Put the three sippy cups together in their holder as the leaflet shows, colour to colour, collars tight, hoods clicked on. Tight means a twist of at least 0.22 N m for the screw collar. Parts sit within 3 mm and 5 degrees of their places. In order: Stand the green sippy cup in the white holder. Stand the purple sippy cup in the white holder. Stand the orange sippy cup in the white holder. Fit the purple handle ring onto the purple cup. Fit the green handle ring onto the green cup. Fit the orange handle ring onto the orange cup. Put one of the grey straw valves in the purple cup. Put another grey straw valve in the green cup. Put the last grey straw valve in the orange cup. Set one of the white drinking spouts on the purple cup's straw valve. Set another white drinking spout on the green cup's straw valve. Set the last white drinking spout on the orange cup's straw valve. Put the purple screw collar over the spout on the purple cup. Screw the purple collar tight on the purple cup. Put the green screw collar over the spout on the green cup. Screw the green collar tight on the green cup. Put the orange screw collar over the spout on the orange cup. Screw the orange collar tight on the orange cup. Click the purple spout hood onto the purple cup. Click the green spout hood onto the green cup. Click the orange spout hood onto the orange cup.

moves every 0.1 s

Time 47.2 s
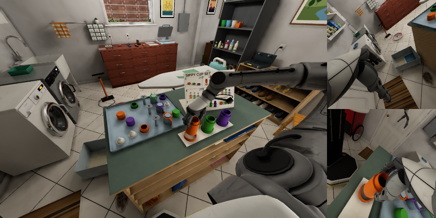C540 R541612352500600500409500458056t513515634i526587636m507587635r489547560e626531315 L341583253500600500545500411104t509510633i525388635m506387635r489387631e365580157 E473540

R502512499t501523496
R500506498t501523496
R500503498t500523496
Rt500523496
R501499500t500523496
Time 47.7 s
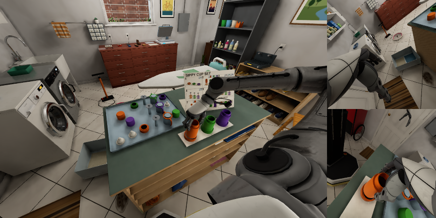C540 R542616352500600500409500458056t513515634i526587636m507587635r489547560e626532316 L341583253500600500545500411104t509510633i525388635m506387635r489387631e365580157 E473540

Rt500523496
Rt500523496
Rt500523496
Rt500523496
R500500501t500523496
R499500503t500523496
R499500502t500523496
R500501500t500523496
